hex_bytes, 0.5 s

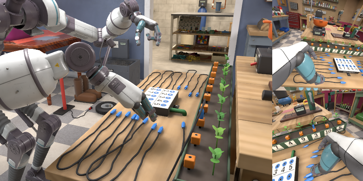R 18 334 680, 38 77 51, 64 17 -75, 50, tips 21 10 153, 21 106 154, 9 55 92. L 60 214 1206, -7 77 -64, -99 0 11, 50, tips 22 -10 153, 21 -106 155, 9 -54 93. Base. Camera 409, 0 37 93, 100 0 0

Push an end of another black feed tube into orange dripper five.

75D8158C983884A88C931800800800800800800800800800800800800800800800950800800800800800800800800800800800800
